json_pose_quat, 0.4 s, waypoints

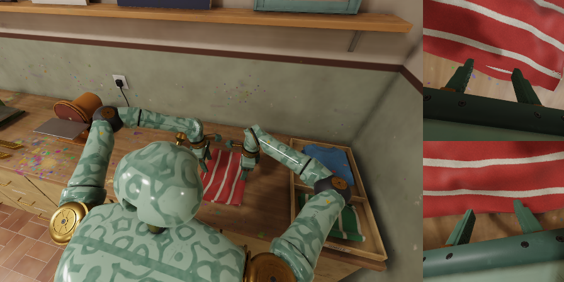R 538 -131 53, 1 12 -99, 98 17 3, 66. L 532 31 55, 2 -26 -97, -100 -8 0, 64. Base. Camera -17 -161 738, 70 22 -68, 28 -96 -1
{"right": {"position": [0.538, -0.131, 0.053], "rotation": [0.035, -0.642, -0.764, -0.046], "gripper": 0.066}, "left": {"position": [0.532, 0.031, 0.055], "rotation": [0.087, 0.729, -0.672, 0.096], "gripper": 0.064}, "base": [0.000, 0.000, 0.000]}

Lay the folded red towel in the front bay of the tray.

{"right": {"position": [0.543, -0.126, 0.017], "rotation": [0.038, -0.675, -0.736, -0.039]}, "left": {"position": [0.530, 0.023, 0.020], "rotation": [0.088, 0.728, -0.673, 0.093]}}
